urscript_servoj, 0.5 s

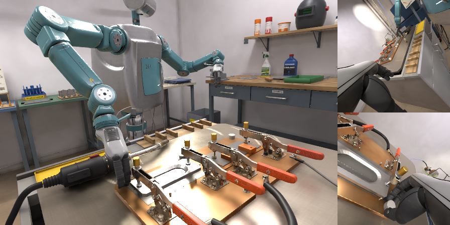R joints 2 97 -44 98 27 -30 103, 353 -619 828, 0 0 -100, 72 -70 1, 15, tips 14 31 124, 24 60 125, 7 62 125. L joints 24 54 -9 105 97 -81 -55, 423 285 954, 4 -17 -98, -24 96 -18, 96, tips 15 12 123, 21 -106 124, 4 -106 125. Torso joints 320. Base. Camera 671 -1003 1119, -40 88 -24, 92 40 -6
servoj([0.0338, 1.6893, -0.7722, 1.7041, 0.4696, -0.5257, 1.8027]) # right
rq_move(216) # right
set_thumb([0.014, 0.031, 0.124]) # right
set_index([0.024, 0.060, 0.125]) # right
set_middle([0.007, 0.062, 0.125]) # right
servoj([0.4173, 0.9418, -0.1543, 1.8309, 1.7004, -1.4148, -0.9531]) # left
rq_move(0) # left
set_thumb([0.015, 0.012, 0.123]) # left
set_index([0.021, -0.106, 0.124]) # left
set_middle([0.004, -0.106, 0.125]) # left
set_torso([0.320])
set_base([0.000, 0.000, 0.0000])

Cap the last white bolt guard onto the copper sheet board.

servoj([0.0341, 1.7112, -0.7761, 1.7180, 0.4863, -0.5198, 1.8032]) # right
rq_move(198) # right
set_thumb([0.014, 0.028, 0.124]) # right
set_index([0.024, 0.064, 0.125]) # right
set_middle([0.007, 0.065, 0.125]) # right
set_base([0.000, 0.000, 0.0001])
